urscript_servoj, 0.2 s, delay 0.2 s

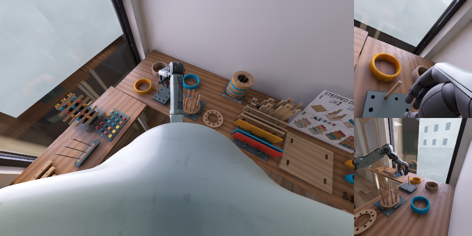R joints -6 24 94 17 -84 -25, 688 145 1013, 1 1 -100, 82 57 1, 15, tips 19 39 148, 31 74 150, 8 73 149, -13 48 80. Torso joints 753. Base. Head 5 64. Camera 92 6 1712, 43 4 -90, 9 -100 0
servoj([-0.1113, 0.4198, 1.6467, 0.2941, -1.4713, -0.4346])
rq_move(221)
set_thumb([0.019, 0.039, 0.148])
set_index([0.031, 0.074, 0.150])
set_middle([0.008, 0.073, 0.149])
set_ring([-0.013, 0.048, 0.080])
set_torso([0.753])
set_base([0.000, 0.000, 0.0000])
set_head([0.0942, 1.1189])

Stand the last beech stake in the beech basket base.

servoj([-0.1438, 0.5455, 1.4293, 0.4354, -1.4623, -0.6822])
rq_move(222)
set_thumb([0.019, 0.039, 0.149])
set_base([0.000, 0.000, 0.0001])
